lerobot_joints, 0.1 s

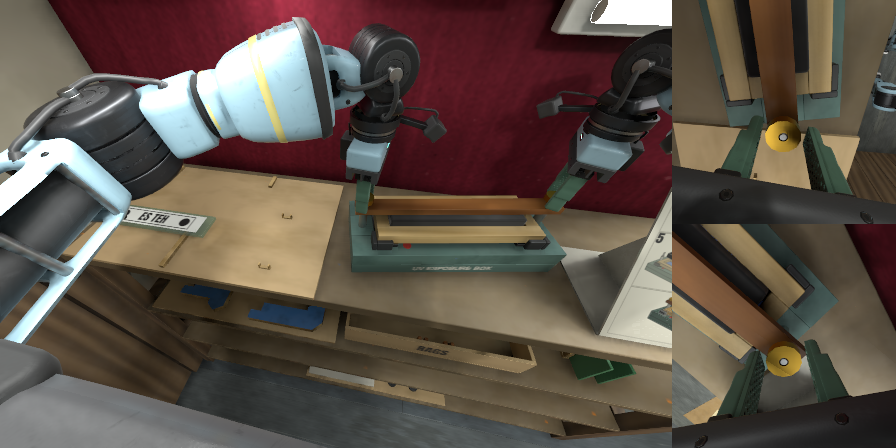R joints 125 37 -82 68 -91 101 -37, 629 -301 135, 0 -1 -100, 93 -37 0, 41. L joints 126 13 -83 77 -87 99 -31, 556 35 134, -1 1 -100, -99 11 1, 40. Torso joints 351. Base. Camera 211 17 431, 67 14 -73, 20 -98 0
{"right_j1.pos": 125.2, "right_j2.pos": 37.3, "right_j3.pos": -82.2, "right_j4.pos": 68.4, "right_j5.pos": -91.3, "right_j6.pos": 101.0, "right_j7.pos": -37.0, "right_grip.pos": 37, "left_j1.pos": 125.9, "left_j2.pos": 12.7, "left_j3.pos": -83.1, "left_j4.pos": 77.3, "left_j5.pos": -86.6, "left_j6.pos": 99.4, "left_j7.pos": -31.1, "left_grip.pos": 37, "t1.pos": 350.7, "forward.pos": 0.0, "left.pos": 0.0, "turn_left.pos": 0.0}

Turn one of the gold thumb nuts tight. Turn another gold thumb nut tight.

{"right_j1.pos": 125.3, "right_j2.pos": 37.1, "right_j3.pos": -82.2, "right_j4.pos": 68.1, "right_j5.pos": -91.3, "right_j6.pos": 101.4, "right_j7.pos": -62.6, "right_grip.pos": 37, "left_j1.pos": 126.9, "left_j2.pos": 13.0, "left_j3.pos": -84.3, "left_j4.pos": 77.8, "left_j5.pos": -85.7, "left_j6.pos": 98.4, "left_j7.pos": -6.5, "left_grip.pos": 37, "t1.pos": 349.4, "forward.pos": -0.2, "left.pos": -0.2, "turn_left.pos": 0.0}
